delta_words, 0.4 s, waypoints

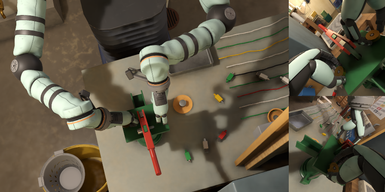R -160 1085 276, -1 100 0, 100 1 7, 21, tips 13 22 104, 20 56 105, 5 57 105. L -52 1087 306, 0 100 0, -19 0 98, 20, tips 12 -24 104, 21 -56 105, 5 -57 105. Base. Camera 1303, -9 94 32, 100 9 0

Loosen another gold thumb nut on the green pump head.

R near 1 ccw 16 open 5t500497500i500503500m500503500 L near 2 ccw 17 open 3t500503500i500498500m500499500 B500500500
